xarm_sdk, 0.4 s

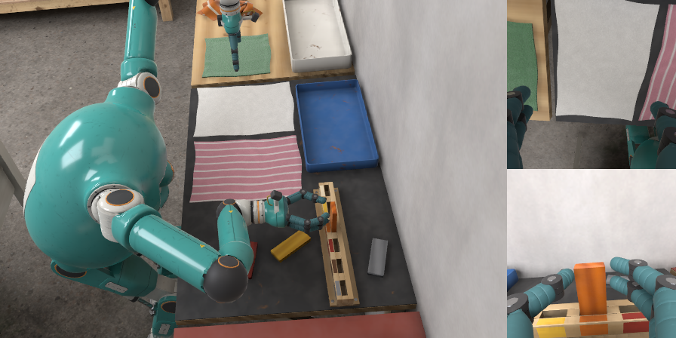R 577 -180 117, 100 -2 -4, -2 -100 -2, 39, tips 0 -28 145, 12 28 146, -12 28 146. L 380 393 217, 0 0 -100, 0 -100 0, 126, tips 0 75 145, 12 -74 147, -12 -74 147. Base. Camera 447 -1011 1201, -3 67 -74, 100 -5 -8
right.set_servo_cartesian([577.0, -180.5, 117.1, -148.2, -87.4, -33.0])
right.set_gripper_position(261)
right.move_thumb(0.0, -27.6, 145.2)
right.move_index(11.5, 28.4, 146.5)
right.move_middle(-11.5, 27.9, 146.4)
left.set_servo_cartesian([380.3, 393.3, 216.6, 180.0, 0.0, 0.0])
left.set_gripper_position(850)
left.move_thumb(0.0, 75.1, 145.5)
left.move_index(11.5, -74.1, 146.5)
left.move_middle(-11.5, -74.1, 146.5)
base.move(0.0, 0.0, 0.0)

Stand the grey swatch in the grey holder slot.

right.set_servo_cartesian([588.0, -199.5, 146.8, -137.5, -59.2, -48.2])
right.set_gripper_position(313)
right.move_thumb(0.0, -31.8, 145.1)
right.move_index(11.5, 31.6, 146.5)
right.move_middle(-11.5, 30.4, 146.5)
left.set_servo_cartesian([380.4, 393.2, 216.6, 180.0, 0.0, 0.0])
